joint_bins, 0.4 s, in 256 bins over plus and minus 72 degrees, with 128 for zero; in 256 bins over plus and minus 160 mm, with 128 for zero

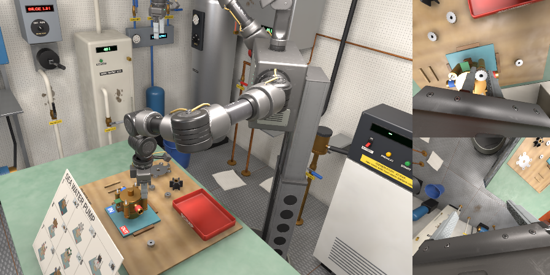R joints 141 8 -141 65 -85 61 125, 573 -241 543, 0 0 -100, 0 100 0, 110. L joints 91 55 -107 101 -74 -3 152, 488 412 136, 0 0 -100, -28 96 0, 24. Torso joints 887. Base. Camera 235 1295 909, 4 -86 -51, -99 -9 7

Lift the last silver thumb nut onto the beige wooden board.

128 128 128 128 128 128 128 255 127 128 130 128 126 128 143 0 128 128 128 128
